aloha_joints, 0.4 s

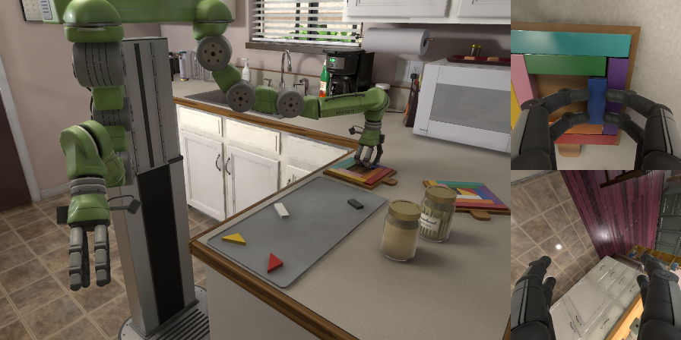R joints 35 -24 58 96 36 -111 27, 468 -462 1090, 51 -35 -79, 72 -32 61, 126, tips 18 -74 147, 18 74 147, -18 74 147, -18 -74 147. L joints 42 30 39 28 41 -121 -93, 499 574 980, -1 0 -100, 4 100 0, 18, tips 18 18 130, 18 -16 131, -18 -16 131, -18 18 131. Torso joints 812. Base. Camera 1008 -638 1517, -61 68 -41, 75 66 0
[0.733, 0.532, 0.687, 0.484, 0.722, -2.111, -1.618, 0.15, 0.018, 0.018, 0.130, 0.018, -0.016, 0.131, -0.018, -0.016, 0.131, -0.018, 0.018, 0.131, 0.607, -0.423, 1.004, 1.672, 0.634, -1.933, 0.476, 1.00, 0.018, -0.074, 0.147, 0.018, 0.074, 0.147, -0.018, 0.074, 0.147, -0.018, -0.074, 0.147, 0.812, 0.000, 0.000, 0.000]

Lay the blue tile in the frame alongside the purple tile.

[0.734, 0.530, 0.691, 0.483, 0.724, -2.114, -1.617, 0.17, 0.018, 0.021, 0.131, 0.018, -0.017, 0.131, -0.018, -0.017, 0.131, -0.018, 0.021, 0.131, 0.606, -0.423, 1.004, 1.672, 0.634, -1.933, 0.476, 1.00, 0.018, -0.074, 0.147, 0.018, 0.074, 0.147, -0.018, 0.074, 0.147, -0.018, -0.074, 0.147, 0.812, 0.000, 0.000, 0.000]
